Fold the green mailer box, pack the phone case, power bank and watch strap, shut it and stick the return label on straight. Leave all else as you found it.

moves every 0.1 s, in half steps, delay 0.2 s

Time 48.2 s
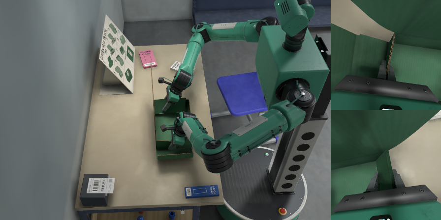C547 R487850578454589495494502600039e542796668 L496857515464593500497499600002e539763436

hold
hold
hold
hold
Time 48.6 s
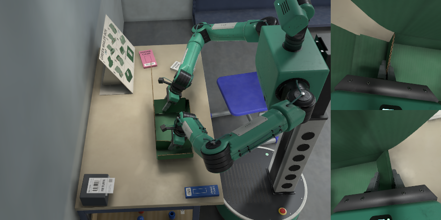C547 R487851578454589495494502600037e542797668 L496857516464593500497499600002e539763436

R493526516506504499490
hold
hold
hold
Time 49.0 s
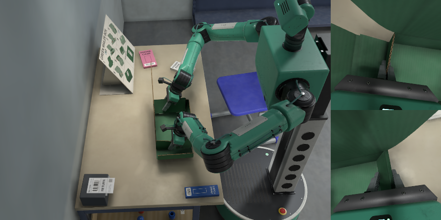C547 R487851578454589496495502600036e542797668 L496857516464593500497499600002e539763436

hold
hold
R494522506504502500514
R495522496504500500521
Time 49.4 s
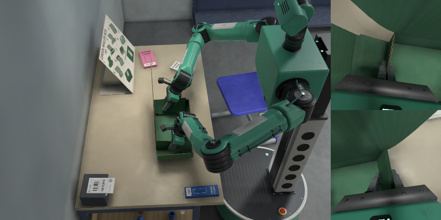C547 R487851578454589496495502600035e542797668 L496857516464593500497499600002e539763436

R496520489506498499500
R501506486
R504498491
R504498495
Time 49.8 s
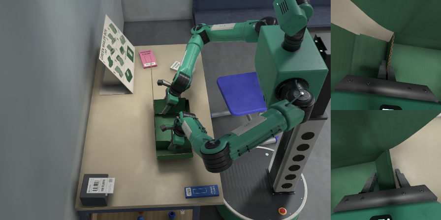C547 R486854577455589497494501600056e541798666 L496857516464593499497500600002e539763436

R502498496500498500500
hold
R502500499
hold
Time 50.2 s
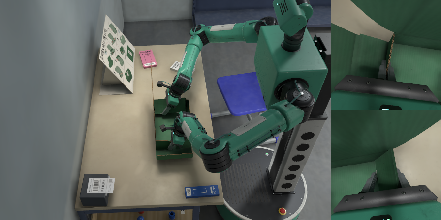C547 R487854575455589497493500600056e540798665 L496857516464593499497500600002e539763436

hold
hold
R503500501
R503502501
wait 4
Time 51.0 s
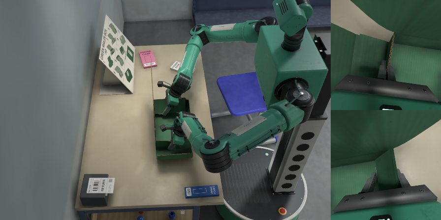C547 R487854575455589497493500600056e540798665 L496857516464593499497500600002e539763436

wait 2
R502506499501500502497
R499512498
R499516498500500500500
R498520497
R498520497
hold
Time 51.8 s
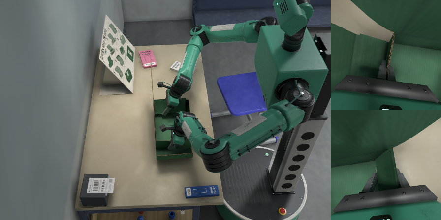C547 R487855576454589497493500600054e540798665 L496857516464593499497500600002e539763436

hold
hold
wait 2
R498522497497500502497
R497528495
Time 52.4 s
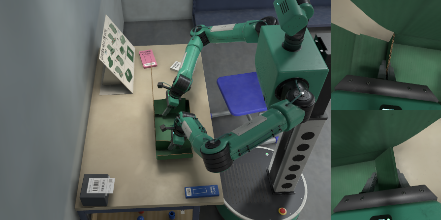C547 R487855575455589498493499600054e540798664 L496857516464593499497500600002e539763436

R497534495
R499538494
hold
R497536495
hold
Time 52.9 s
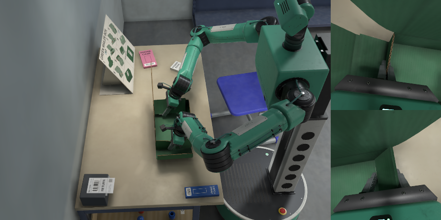C547 R487856575456590499494498600054e540798663 L496857516464593499497500600002e538763436

hold
R497532502493498504490
R494530510493498504490
R493526516493498504490
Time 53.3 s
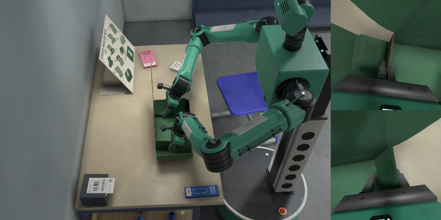C547 R487856575456590500494497600054e539799663 L496857516464593499497500600002e538763436

R492524518493498504490
R492522521494498506490
R491520524495498507490
R491518524497498506490
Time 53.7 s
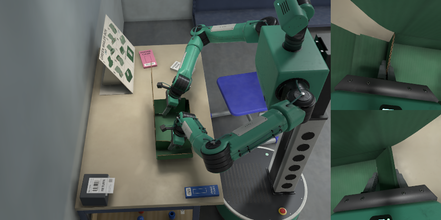C547 R487856577457590499494498600048e540798665 L496857515464593500497499600002e539763436

R491518524498498508490
R493518520498498508490
R495518519498500508490
hold
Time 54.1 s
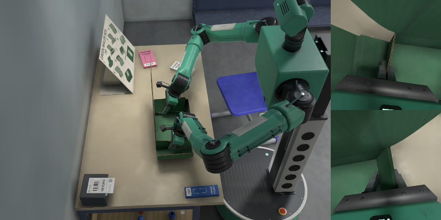C547 R487856578458591498493499600044e541797666 L496857516465594500498499600003e539763436

hold
hold
hold
R495518519500500507490
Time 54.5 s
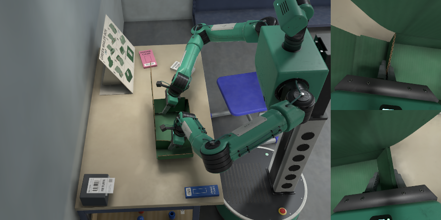C547 R487856578458591497493500600042e541797667 L496857516465594500498499600003e538763436

hold
R494520517500500507490
R494520517500500507490
R494520517500500507490
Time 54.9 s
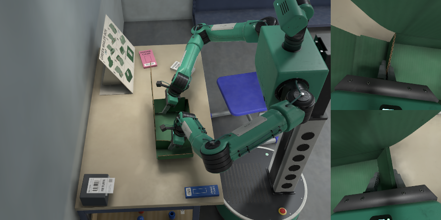C547 R487856578458591497493500600040e541797667 L496857516465594500498499600003e538763436

hold
hold
hold
R495518515500500507510
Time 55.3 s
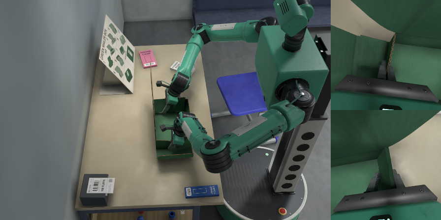C547 R487856579458591497493500600038e541797667 L496857516465594500498499600003e538763436

R497510506
R496502498500500507509
R498496489502498508500
R498490485504498507500
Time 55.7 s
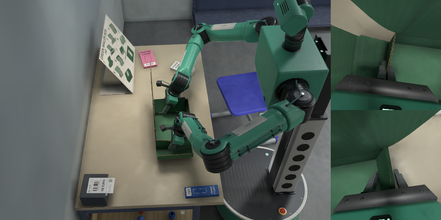C547 R487856579458591498493499600048e541797667 L496857516465594500498499600003e539763436

R498490489509500507500
R498492497514500504500
R499492498514500504497
R499492498513500502509
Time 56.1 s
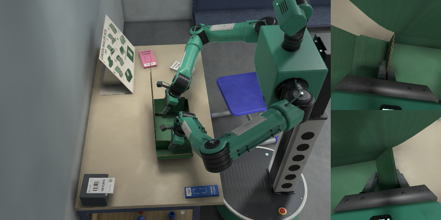C547 R486854577455589500492495600053e539797665 L496857516465594500497499600003e539763436

R500494500510502501500
hold
R502498499503500501500
hold
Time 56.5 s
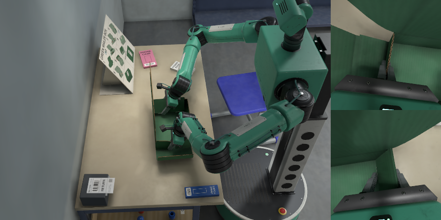C547 R486853577454588508492487599053e537796661 L496857516465594500497499600002e539763436

hold
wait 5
R500502500500500500494
R498506501500500500490
R498504504502500499490 L502508496
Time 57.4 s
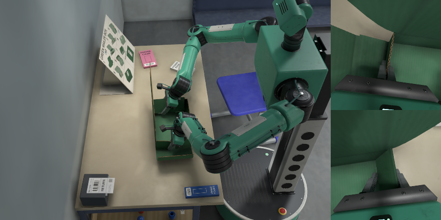C547 R486853577454588508492486599053e537796661 L496857516465594500497499600002e539763436

R499502505503502501490
R498500508503502501490
R499500510503502501490
R498500513504502502490
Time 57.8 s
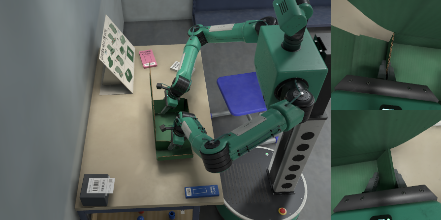C547 R485854578454589507492487599044e537796662 L495857515465594499496500600002e539763436

R498502513505502501490
R498502517505502501490
R498502517507502500490
R497502515507502500490
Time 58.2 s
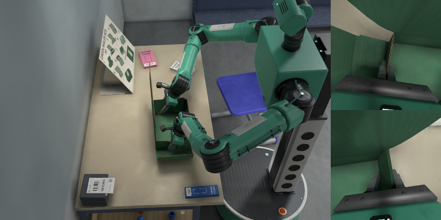C547 R485854579454589506491489599037e538795663 L496857515465594499497500600002e539763436

R498502513507504500490
R500502512508504502490
R500502512508502502490
R499502510508502502490
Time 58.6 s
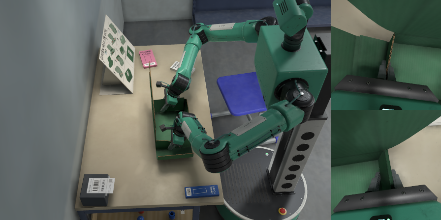C547 R485854580454589505491490599033e539795665 L496857516465594500497499600002e539763436

R499502510507504500490
R499500510507504500490
R500500507508502502490
R500502507510502501490
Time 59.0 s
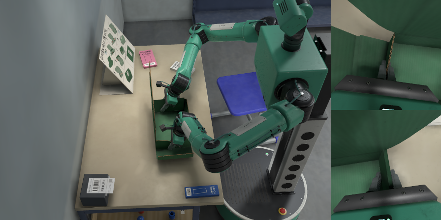C547 R485854580454589505491490599029e539795665 L496857516465594500497500600002e538763436

R500502507508504502490
hold
hold
R500502504508502502500
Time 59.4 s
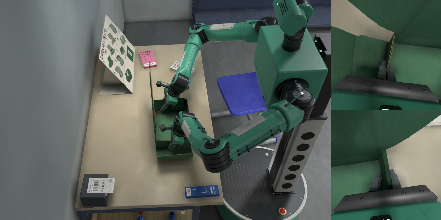C547 R485854580454589505491489599026e539795665 L496857516465594499497500600002e539763436

R500500504507502500490
hold
hold
R499502503
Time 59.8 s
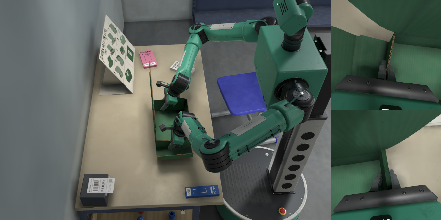C547 R485854581454589506491489599024e539795665 L496857516465594500497499600002e539763436

hold
R499500503508502502490
hold
R500502500505502501490
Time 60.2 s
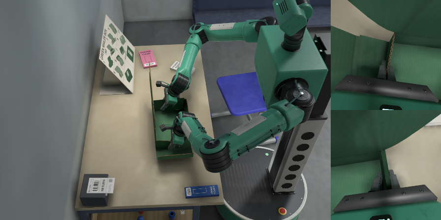C547 R485854581454589506491489599021e539795665 L496857516465594499497500600002e539763436

hold
R500502500506502503494
hold
R502500499
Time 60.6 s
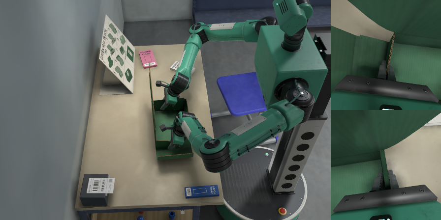C547 R485854581454589506491489599019e539795665 L496857516465594499497500600002e539763436

hold
R502500499505502501500
R502500499505502501506
R499500498501502502500
